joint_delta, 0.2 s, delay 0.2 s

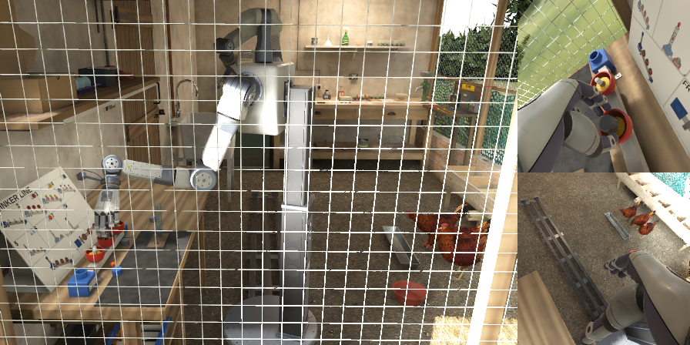R joints -17 142 51 139 -48 98 28, 300 -252 1350, 38 -8 -92, -61 -77 -18, 96, tips 15 -12 123, 21 106 124, 4 106 125, -13 107 122, -28 104 102. L joints 18 12 30 83 -35 -96 75, 432 571 948, 1 -1 -100, 39 -92 1, 35, tips 15 -22 124, 24 -72 125, 7 -72 125, -10 -40 66, -21 -39 60. Torso joints 894. Base. Camera -456 1618 1571, 29 -91 -31, -95 -31 1

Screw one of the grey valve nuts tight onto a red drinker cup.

R500500501500501500500500 L703521613225368347902500t500500500i500500500m500500500l500500500 B500500500
